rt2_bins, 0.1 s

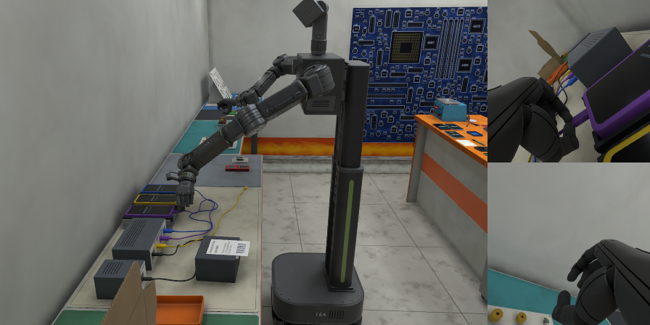R 501 -377 199, 51 -20 -84, 73 -41 54, 7, tips 15 25 91, 15 53 92, 6 37 62, -8 34 55, -18 33 50. L 568 485 35, 0 40 -92, 4 -92 -40, 0, tips 13 -34 91, 16 -44 93, 6 -38 53, -8 -36 47, -18 -35 43. Base. Camera 291 1730 681, 4 -94 -34, -100 -4 -1

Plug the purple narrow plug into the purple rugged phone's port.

0 129 128 128 128 128 128 232 128 128 128 128 128 128 128 128 128 128 128 128 128 128 128 128 128 128 128 128 128 255 127 138 134 126 118 134 128 128 131 128 129 130 128 128 129 128 128 128
